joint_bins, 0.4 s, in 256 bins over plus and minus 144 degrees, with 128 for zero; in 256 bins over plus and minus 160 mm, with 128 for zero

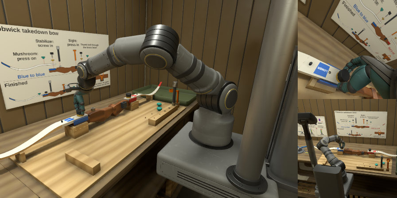R joints -65 54 -65 89 40 36 18, 582 140 113, -2 1 -100, 94 -35 -2, 35, tips 12 15 104, 21 61 105, 6 63 106. Torso joints 581. Base. Camera -30 577 388, 50 -82 -29, -85 -53 3

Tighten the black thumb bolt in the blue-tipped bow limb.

160 119 160 124 140 136 68 105 128 129 128 127 129 128 128 128 128 128 128 128 128
